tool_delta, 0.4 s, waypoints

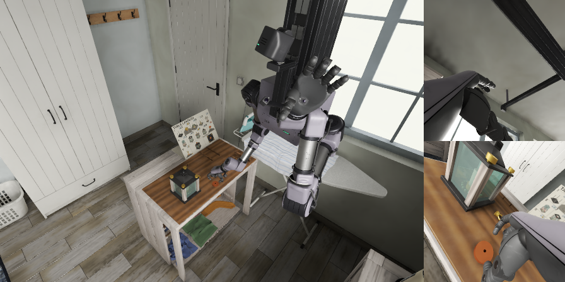R 31 1271 1186, 0 100 0, -92 0 39, 37, tips 16 11 115, 24 82 116, 5 44 74, -11 40 66, -27 38 59. L 171 195 416, -43 -25 -87, -40 91 -7, 96, tips 15 12 123, 26 -105 124, 5 -106 125, -16 -106 122, -40 -102 103. Base. Camera 1322, 0 61 79, 100 0 0

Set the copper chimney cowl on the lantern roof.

R500500534500500500501t500501499i500499499m500500500r500500499l500500500 L500500500
